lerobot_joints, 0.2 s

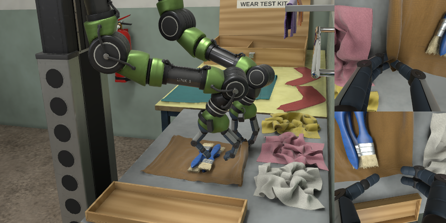R joints -17 1 78 11 -111 19, 396 -112 862, 11 0 -99, 99 -2 11, 40, tips 0 -29 130, 12 28 131, -12 28 131. L joints -16 12 59 8 -101 15, 449 105 825, 14 0 -99, -99 1 -14, 0, tips 0 6 146, 12 -4 147, -12 -6 147. Torso joints 824. Base. Camera 628 -1185 1405, -32 89 -34, 95 32 -5
{"right_j1.pos": -16.7, "right_j2.pos": 1.3, "right_j3.pos": 78.1, "right_j4.pos": 10.6, "right_j5.pos": -111.3, "right_j6.pos": 18.9, "right_grip.pos": 32, "right_thumb_x.pos": 0.0, "right_thumb_y.pos": -29.4, "right_thumb_z.pos": 129.8, "right_index_x.pos": 11.5, "right_index_y.pos": 27.7, "right_index_z.pos": 130.8, "right_middle_x.pos": -11.5, "right_middle_y.pos": 27.6, "right_middle_z.pos": 130.8, "left_j1.pos": -16.0, "left_j2.pos": 11.7, "left_j3.pos": 58.7, "left_j4.pos": 8.3, "left_j5.pos": -101.4, "left_j6.pos": 14.9, "left_grip.pos": 0, "left_thumb_x.pos": 0.0, "left_thumb_y.pos": 6.2, "left_thumb_z.pos": 145.7, "left_index_x.pos": 11.5, "left_index_y.pos": -3.9, "left_index_z.pos": 146.9, "left_middle_x.pos": -11.5, "left_middle_y.pos": -5.7, "left_middle_z.pos": 147.2, "t1.pos": 824.3, "forward.pos": 0.0, "left.pos": 0.0, "turn_left.pos": 0.0}

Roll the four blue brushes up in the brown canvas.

{"right_j1.pos": -13.9, "right_j2.pos": 2.2, "right_j3.pos": 77.6, "right_j4.pos": 8.4, "right_j5.pos": -110.9, "right_j6.pos": 15.4, "right_grip.pos": 32, "right_thumb_x.pos": 0.0, "right_thumb_y.pos": -29.3, "right_thumb_z.pos": 129.9, "right_index_x.pos": 11.5, "right_index_y.pos": 27.1, "right_index_z.pos": 130.7, "right_middle_x.pos": -11.5, "right_middle_y.pos": 27.7, "right_middle_z.pos": 130.7, "left_j1.pos": -16.0, "left_j2.pos": 11.7, "left_j3.pos": 58.7, "left_j4.pos": 8.3, "left_j5.pos": -101.4, "left_j6.pos": 14.9, "left_grip.pos": 0, "left_thumb_x.pos": 0.0, "left_thumb_y.pos": -17.9, "left_thumb_z.pos": 131.6, "left_index_x.pos": 11.5, "left_index_y.pos": 14.1, "left_index_z.pos": 136.9, "left_middle_x.pos": -11.5, "left_middle_y.pos": 13.5, "left_middle_z.pos": 136.9, "t1.pos": 824.3, "forward.pos": 0.2, "left.pos": 0.0, "turn_left.pos": 0.0}
